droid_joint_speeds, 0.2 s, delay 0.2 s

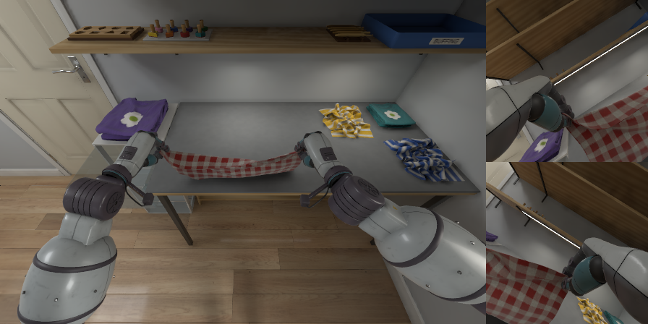R joints 23 54 -30 138 -17 -52 65, 607 -193 1043, 69 9 -72, 71 9 69, 0, tips 21 49 154, 31 64 155, 6 62 153. L joints 8 24 6 136 19 -45 10, 609 267 1043, 68 -10 -73, -72 10 -68, 0, tips 18 -51 153, 32 -61 155, 5 -65 154. Torso joints 523. Base. Head 0 49. Camera 161 0 1494, 66 0 -75, 0 -100 0

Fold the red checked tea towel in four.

[0.41, 0.14, -0.01, 0.08, 0.72, -0.27, -0.21, 1.00, 0.000, 0.000, 0.000, 0.000, 0.000, 0.000, 0.000, 0.000, 0.000, 0.36, 0.15, -0.03, 0.10, 0.18, -0.65, 0.12, 1.00, 0.000, 0.000, 0.000, 0.000, 0.000, 0.000, 0.000, 0.000, 0.000, 0.000, 0.000, 0.000, 0.00, 0.00, 0.00]
